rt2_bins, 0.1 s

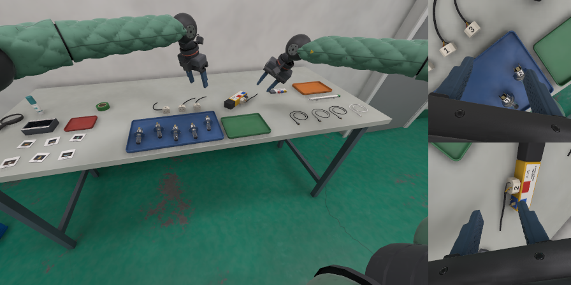R 849 -462 140, 43 27 -86, 49 74 47, 47. L 869 -153 184, 15 -21 -97, -80 -60 0, 68. Camera 144 -27 502, 71 -19 -67, -26 -97 0

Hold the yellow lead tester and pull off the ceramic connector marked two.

0 135 131 123 149 138 96 147 132 112 120 121 122 128 97
